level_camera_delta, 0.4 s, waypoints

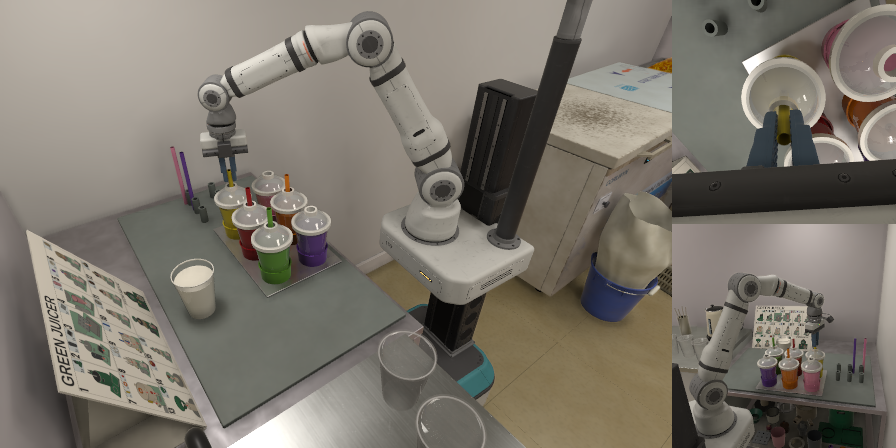R -279 554 960, 0 100 0, 97 0 25, 11. Base. Camera 757, 0 59 80, 100 -1 0

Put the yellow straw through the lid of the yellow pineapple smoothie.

R499502500500500500516
